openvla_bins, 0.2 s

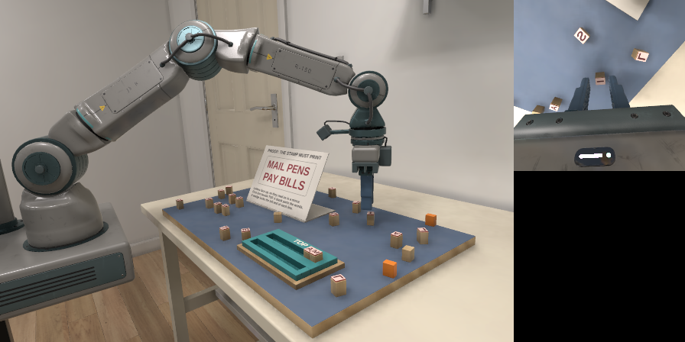R 229 62 695, 8 97 23, 38 -24 89, 29. Base. Camera 299, -7 -97 -22

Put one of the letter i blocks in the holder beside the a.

129 136 130 128 126 128 67 128 128 128
